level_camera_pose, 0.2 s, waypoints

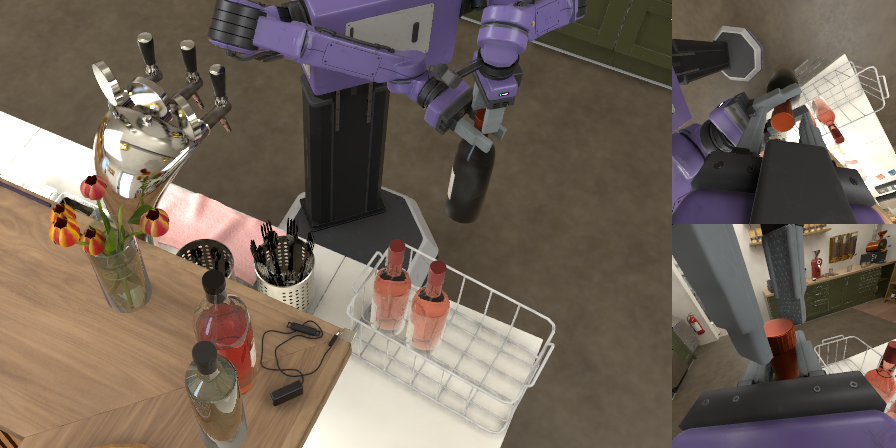R 301 1289 1053, 73 12 -67, -67 0 -74, 32. L 284 1243 1068, 0 100 0, 23 0 -97, 48. Camera 1486, 1 83 55, 100 -1 0
R575822513573512433433500426032 L571811517500600500523500403048

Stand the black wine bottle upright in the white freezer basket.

R575822513573512433432500426000 L571808517500600499523499403048
